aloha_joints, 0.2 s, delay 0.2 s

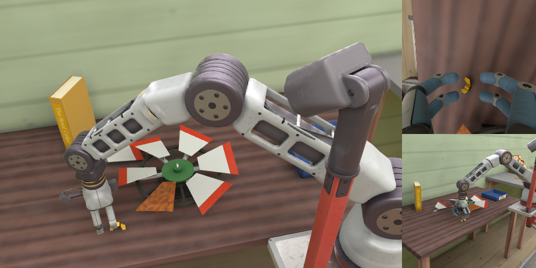R joints -66 53 76 0 51 56, 574 625 44, 0 1 -100, 98 18 0, 34, tips 18 -24 131, 18 26 130, -18 25 131, -18 -25 131. Torso joints 372. Base. Camera -147 470 884, 77 -13 -63, -20 -98 -4
[-1.149, 0.928, 1.318, 0.005, 0.887, 0.970, 0.27, 0.018, -0.024, 0.131, 0.018, 0.026, 0.130, -0.018, 0.025, 0.131, -0.018, -0.025, 0.131, 0.372, 0.000, 0.000, 0.000]

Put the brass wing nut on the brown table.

[-1.142, 0.952, 1.351, 0.003, 0.829, 1.149, 0.23, 0.018, -0.023, 0.130, 0.018, 0.020, 0.129, -0.018, 0.020, 0.129, -0.018, -0.020, 0.129, 0.372, 0.000, 0.000, 0.000]
